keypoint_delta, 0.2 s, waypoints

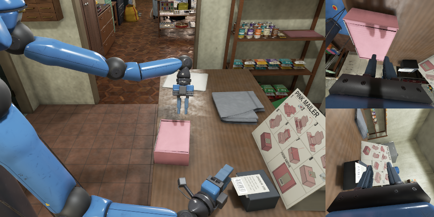R 198 604 496, 67 -1 75, 0 -100 -1, 40. L 78 610 867, -6 83 -56, 99 -3 -14, 22. Base. Camera 1571, -1 56 83, 100 2 0

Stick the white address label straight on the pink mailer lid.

R500500501499504500499495500 L500500501499500500499500500 B498486511
